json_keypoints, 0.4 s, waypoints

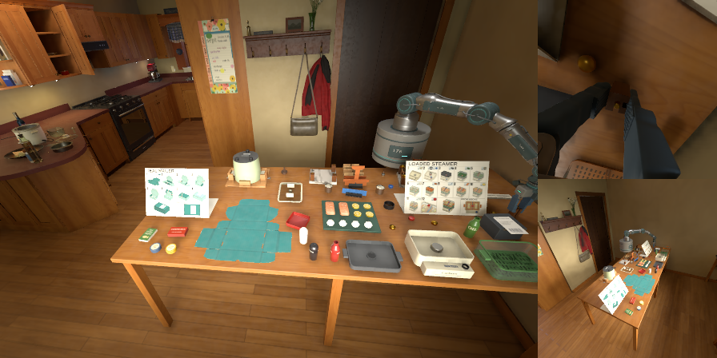R 494 573 833, 0 0 -100, -37 93 0, 27. Base. Camera 1851 -239 1730, -76 -36 -55, -38 92 -7
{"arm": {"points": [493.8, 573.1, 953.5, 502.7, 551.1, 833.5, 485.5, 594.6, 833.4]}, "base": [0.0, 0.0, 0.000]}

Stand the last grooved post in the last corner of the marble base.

{"arm": {"points": [495.9, 561.1, 1036.9, 500.0, 551.7, 917.0, 492.6, 570.3, 916.9]}, "base": [0.1, 0.2, 0.000]}
